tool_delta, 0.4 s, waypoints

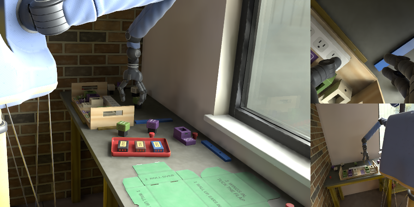R -99 543 1900, 0 100 1, 93 0 -36, 84, tips 0 -54 176, 15 53 178, -15 53 178. Base. Camera 1518, 2 28 96, 100 -6 0

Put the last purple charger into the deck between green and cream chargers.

R441632502500499532501t500500500i500500500m500500500 B500500500
